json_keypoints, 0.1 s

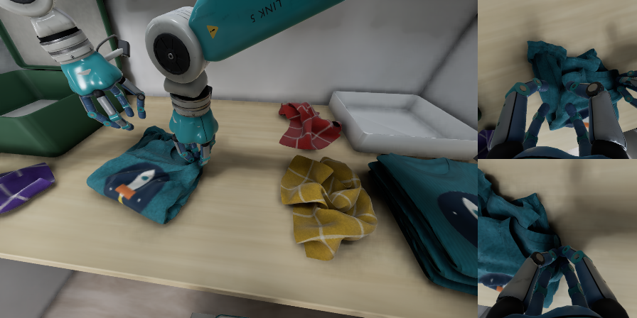R 432 122 846, 13 12 -98, -72 -67 -18, 2, tips 0 -5 125, 10 0 126, 0 10 126, -6 0 125. L 477 280 908, 17 -15 -97, 44 -87 21, 40, tips 0 27 124, 27 0 123, 0 -27 123, -26 0 123. Base. Head 5 42. Camera 160 8 1093, 74 7 -67, 9 -100 0
{"right": {"points": [416.4, 107.4, 963.6, 440.0, 128.9, 847.4, 424.3, 114.3, 843.6], "thumb": [0.0, -5.5, 124.5], "index": [9.9, 0.0, 125.8], "middle": [0.0, 9.7, 125.7], "ring": [-6.2, 0.0, 124.9]}, "left": {"points": [457.1, 298.5, 1024.7, 490.1, 254.1, 914.0, 463.9, 306.4, 901.4], "thumb": [0.0, 26.5, 123.6], "index": [26.9, 0.0, 123.4], "middle": [0.0, -26.8, 123.4], "ring": [-26.5, 0.0, 123.2]}, "base": [0.0, 0.0, 0.000], "head": [0.089, 0.732]}

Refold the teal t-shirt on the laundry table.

{"right": {"points": [416.6, 107.3, 963.6, 439.4, 128.2, 847.2, 425.0, 114.8, 843.7], "thumb": [0.0, 25.5, 98.6], "index": [-33.8, 0.0, 84.0], "middle": [0.0, -34.4, 84.7], "ring": [32.4, 0.0, 84.2]}, "left": {"points": [463.3, 283.6, 1014.9, 491.2, 240.9, 902.2, 461.8, 292.0, 891.5], "index": [27.2, 0.0, 123.4], "middle": [0.0, -26.9, 123.4], "ring": [-26.3, 0.0, 123.9]}, "head": [0.088, 0.730]}
